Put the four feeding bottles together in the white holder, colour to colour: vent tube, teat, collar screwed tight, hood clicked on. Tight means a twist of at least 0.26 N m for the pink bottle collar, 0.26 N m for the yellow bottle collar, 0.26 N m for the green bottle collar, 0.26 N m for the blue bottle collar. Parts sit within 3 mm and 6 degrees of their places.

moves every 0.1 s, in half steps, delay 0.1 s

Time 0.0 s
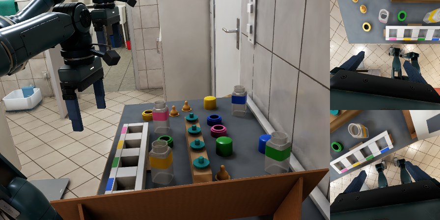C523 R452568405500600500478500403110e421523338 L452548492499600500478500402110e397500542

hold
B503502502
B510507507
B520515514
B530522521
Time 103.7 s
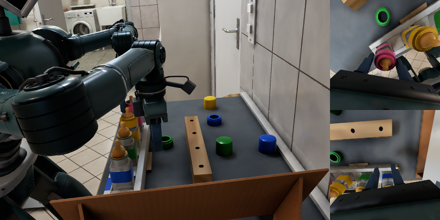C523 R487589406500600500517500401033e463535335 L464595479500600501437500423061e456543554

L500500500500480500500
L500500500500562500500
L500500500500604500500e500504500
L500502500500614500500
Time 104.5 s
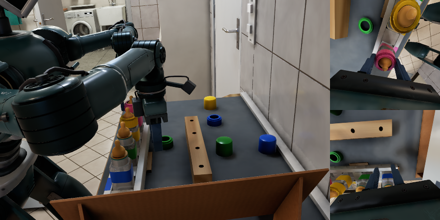C523 R487589406500600500517500401033e463535335 L465595479500600500400500507052e456544554

L497500500502614501500e501504498
L497500500502614501500
L497502500502614501500
L499502502502614501500e500504500
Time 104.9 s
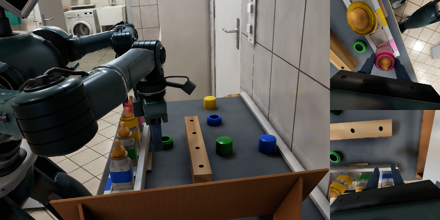C523 R487589406500600500517500401033e463535335 L465595479501600500438501578052e456545554

L499502502503614502500
L498502503503614502500
L498502503503614502500
L498500503502614501500e501502498
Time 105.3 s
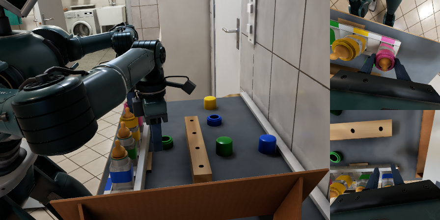C523 R488589406500600500517500401033e463535335 L465595479500600499506501600052e456546554

L498502503503614500500
L498502503503614500500
L498502503504614501500e505500496
L499502504503606500500
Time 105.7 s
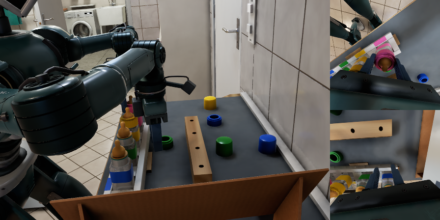C523 R487589406500600500517500401033e463535335 L464595479500600499584501555052e456547554

L499502504503568500500
L499502504503526500500
hold
hold
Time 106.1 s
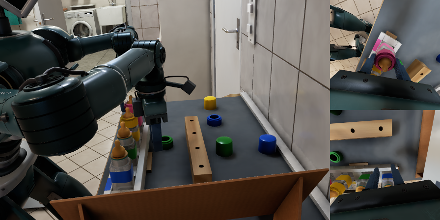C523 R487589406500600500517500401033e463535335 L464595479500600499596500527052e456547554

L500502503503454500510
L500502503502406501500
L499500502502386501500e503494500
L500498500500386500500
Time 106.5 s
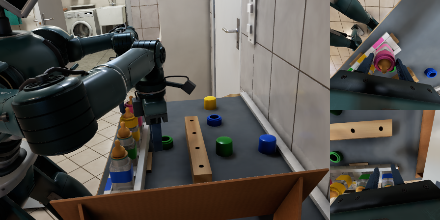C523 R487589406500600500517500401033e463535335 L464595480499600500569500572062e456547554

L501500498500388500500
L500500500500386500500e499492502
L500500500500386500500
L500500500500386500500
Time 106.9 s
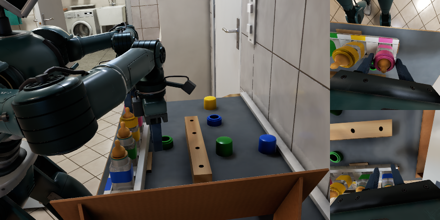C523 R487589406500600500517500401033e463535335 L464595479500600500504500600062e456546554

L500500500500386500500
L500500500500386500500e500492500
L500500500500388500500
L500500500500386500500
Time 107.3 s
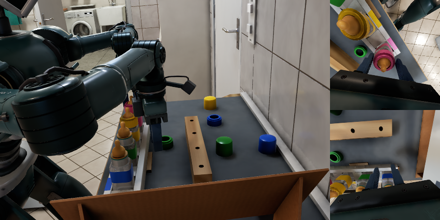C523 R487589406500600500517500401033e463535335 L464595479500600500422500563062e456545554

L500500500500386500500
L500500500500386500500e500492500
L500500500500386500500
L500500500500386500500
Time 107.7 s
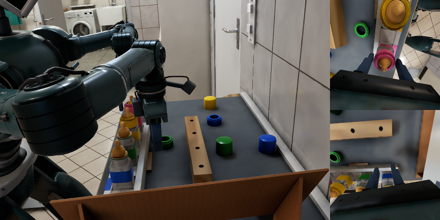C523 R487589406500600500517500401033e463535335 L464595479500600501400500495062e456544554

L500500500500388500500
L500500500498388499500e497492505
L500500500498386499500
L500500500499400502487
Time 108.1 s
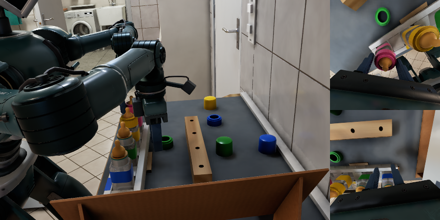C523 R487589406500600500517500401033e463535335 L464595479500600500436501423062e456543554

L500500500499478502500
L500500500500562500500
L500500500500606500493e500500500
L502500501500614500500
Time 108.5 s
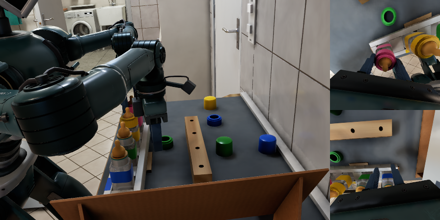C523 R487589406500600500517500401033e463535335 L464595479500600500428500431052e455543554

L500500500500614500500
L500500500501614498500
L500500500501614498500
L500500500500614500500e499502502
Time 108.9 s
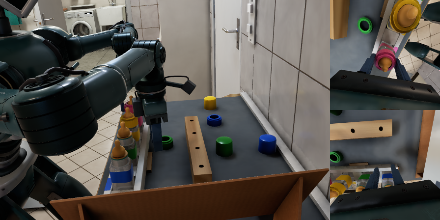C523 R487589406500600500517500401033e463535335 L464595479500600500400500507052e456545554

L500500500500614500500
L498500499502614501500
L497500500502614501500
L497502500502614501500e501500498
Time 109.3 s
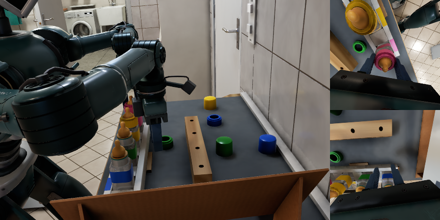C523 R488589406500600500517500401033e463535335 L465595479500600500438500578052e456546554

L497502500502614501500
L497502500502614501500
L496502502502614501500
L496502502502614501500
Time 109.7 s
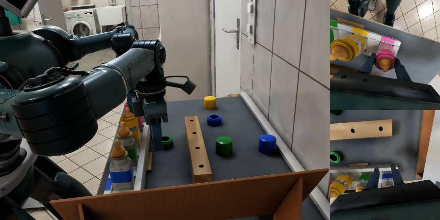C523 R487589406500600500517500401033e463535335 L465596479501600500506500600052e456546554

L498502503502614501500e500502500
L498502503503614502500
L498502503503614502500
L498502503503600500510
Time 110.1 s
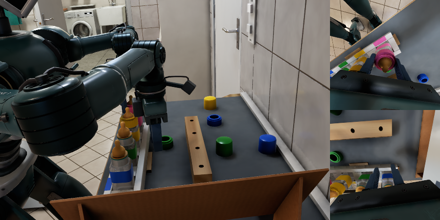C523 R487589406500600500517500401033e463535335 L465596479500600499584500555052e456548554

L498502503502524501509e501496498
L499500502502444501500
L502498501502402501500
L500500500500394500500
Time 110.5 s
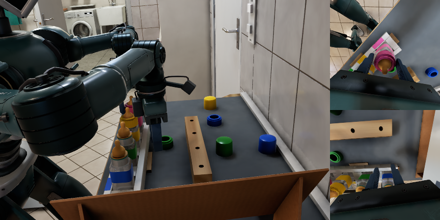C523 R487589406500600500517500401033e463535335 L464596479500600500578500562061e456547554

L500500500500394500500
L500500500500394500500e499494502
L500500500500394500500
L500500500500394500500
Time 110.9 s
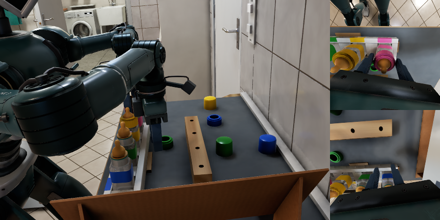C523 R487589406500600500517500401033e463535335 L464596479500600500503500600061e456546554

L500500500500394500500
L500500500500394500500e500494500
L500500500500394500500
L500500500500392500500
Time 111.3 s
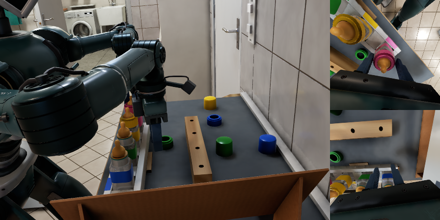C523 R487589406500600500517500401033e463535335 L464596479500600501432499573061e456546554

L500500500498392499500
L500500500498394499500e498492499
L500500500500394500500
L500500500500394500500
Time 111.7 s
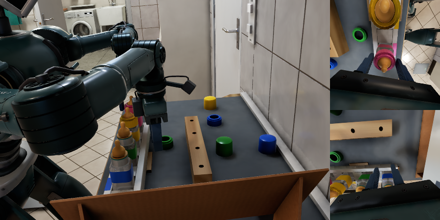C523 R487589406500600500517500401033e463535335 L464596479500600500400500504061e456545554

L500500500499394502500
L500500500499394502500e498494503
L500500500500394500500
L500500500500394500500
